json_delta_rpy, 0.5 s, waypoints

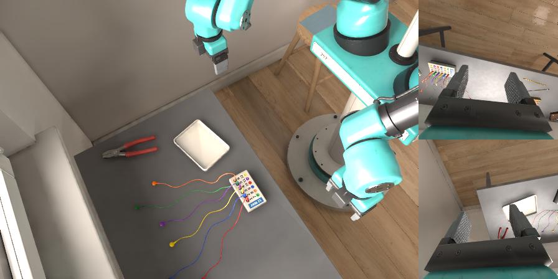R 553 -220 192, -2 2 -100, 3 100 2, 76. L 514 302 192, -2 -2 -100, -3 100 -2, 73. Camera 860 405 1016, -17 -44 -88, -85 51 -9

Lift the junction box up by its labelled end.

{"right": {"position": {"x": 23.0, "y": 46.3, "z": -13.9}, "rotation": {"roll": 8.4, "pitch": 13.1, "yaw": -10.9}, "grip": 0.21}, "left": {"position": {"x": 28.3, "y": -16.6, "z": -27.7}, "rotation": {"roll": -7.2, "pitch": 10.3, "yaw": 14.4}, "grip": 0.70}}
